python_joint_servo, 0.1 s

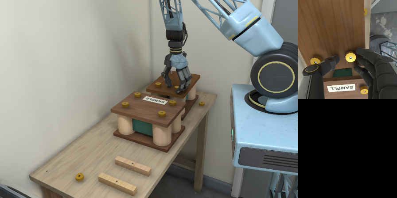R joints 16 45 -44 116 50 40 110, 426 -450 176, -1 0 -100, -92 40 1, 56, tips 0 -36 176, 30 35 178, 0 43 178, -30 33 178. Torso joints 624. Base. Camera 245 782 754, 22 -86 -47, -97 -24 -3
arm.servo_j([0.288, 0.793, -0.761, 2.028, 0.877, 0.690, 1.928])
arm.gripper.move(0.056)
arm.move_thumb(0.000, -0.036, 0.176)
arm.move_index(0.030, 0.035, 0.178)
arm.move_middle(0.000, 0.043, 0.178)
arm.move_ring(-0.030, 0.033, 0.178)
torso.move(0.624)
base.move(0.000, 0.000, 0.000)

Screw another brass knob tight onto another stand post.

arm.servo_j([0.285, 0.791, -0.764, 2.027, 0.874, 0.693, 1.931])
arm.gripper.move(0.060)
arm.move_thumb(0.000, -0.040, 0.176)
arm.move_index(0.030, 0.037, 0.178)
arm.move_middle(0.000, 0.044, 0.178)
arm.move_ring(-0.030, 0.038, 0.178)
base.move(0.000, 0.000, -0.001)
